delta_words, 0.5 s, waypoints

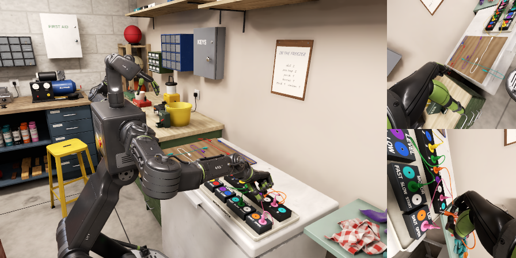R 270 561 784, 49 83 -26, 52 -4 85, 1, tips 18 34 107, 19 56 108, 7 44 65, -10 42 57, -22 42 52. L -280 319 1504, -1 100 0, -100 -1 -1, 96, tips 15 12 123, 21 -106 124, 4 -106 125, -13 -107 122, -28 -104 102. Base. Camera 686, 0 34 94, 100 0 0

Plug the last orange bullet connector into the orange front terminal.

R left 4 down 40 near 12 tipnear 1 ccw 1 tipright 1 close 1t500504498i501495497m500500500r500499499l501499499 L right 2 tipaway 0 B500501500
